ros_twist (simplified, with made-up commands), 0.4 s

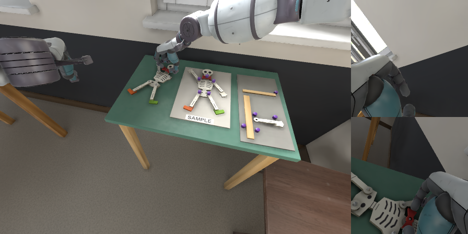R 868 57 23, -1 3 -100, 59 81 2, 20, tips 24 29 133, 25 86 135, 8 55 81. L 687 382 148, 36 22 -91, -79 -45 -42, 8, tips 25 -38 133, 26 -79 136, 9 -54 93. Base. Camera 252 2 474, 59 1 -81, 2 -100 0

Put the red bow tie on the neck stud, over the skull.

right_twist: {linear: {x: 0.000, y: 0.000, z: -0.023}, angular: {x: 0.00, y: 0.00, z: 0.00}}
right_gripper: {position: 0.005}
right_thumb: {thumb_x: 0.000, thumb_y: 0.000, thumb_z: 0.000}
right_index: {index_x: 0.000, index_y: 0.000, index_z: 0.000}
right_middle: {middle_x: 0.000, middle_y: 0.000, middle_z: 0.000}
left_twist: {linear: {x: 0.000, y: 0.000, z: 0.000}, angular: {x: 0.00, y: 0.00, z: 0.00}}
left_gripper: {position: 0.009}
left_thumb: {thumb_x: 0.000, thumb_y: 0.000, thumb_z: 0.000}
left_index: {index_x: 0.000, index_y: 0.000, index_z: 0.000}
left_middle: {middle_x: 0.000, middle_y: 0.000, middle_z: 0.000}
cmd_vel: {linear: {x: 0.000, y: 0.000}, angular: {z: 0.000}}
